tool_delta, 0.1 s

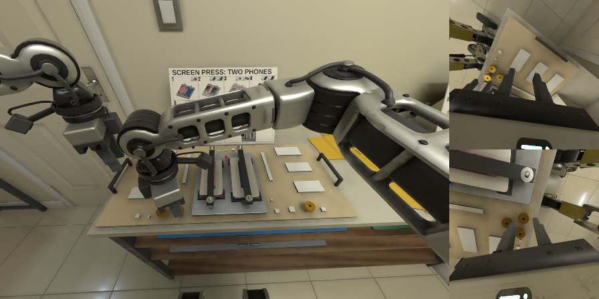R -120 343 186, 0 100 0, 44 0 -90, 36. L -263 262 258, 1 100 0, -38 0 93, 38. Base. Camera 1231, 0 66 75, 100 0 0

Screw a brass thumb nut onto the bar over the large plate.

R500500505500500489500 L500500500 B500500500
